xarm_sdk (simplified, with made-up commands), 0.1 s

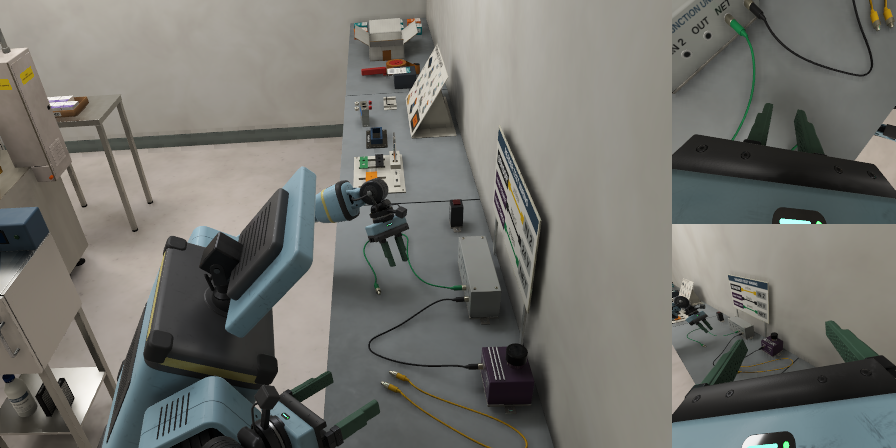R 330 -338 432, 86 50 -7, 50 -82 29, 110. L 554 374 104, 20 -50 -84, -93 -37 -1, 32. Base. Camera 301 -937 1163, 5 82 -57, 99 -12 -9
right.set_servo_cartesian([329.6, -338.4, 431.8, 103.7, -72.9, 107.2])
right.set_gripper_position(850)
left.set_servo_cartesian([553.5, 373.9, 103.9, -179.6, -32.7, -68.8])
left.set_gripper_position(245)
base.move(0.0, 0.0, 0.0)

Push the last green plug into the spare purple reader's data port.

right.set_servo_cartesian([329.8, -338.5, 431.7, 103.7, -72.9, 107.1])
left.set_servo_cartesian([525.1, 396.9, 99.9, -179.6, -32.7, -80.3])
base.move(-0.1, 0.0, 0.0)
